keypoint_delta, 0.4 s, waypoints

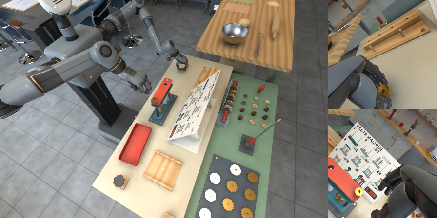R -135 525 446, -1 100 0, 96 1 -27, 43, tips 17 17 124, 26 76 125, 6 77 125, -13 40 67. L 102 828 899, 0 100 0, -100 0 5, 22, tips 17 -25 123, 25 -65 124, 6 -63 125, -13 -40 61. Base. Camera 857, -4 85 53, 100 5 0

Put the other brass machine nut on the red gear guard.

R500500500504500499495500501t500500500i500500500m500500500r500500499 L487465468516501500486501499t501490498i500505499m500504498r500499496 B500500500
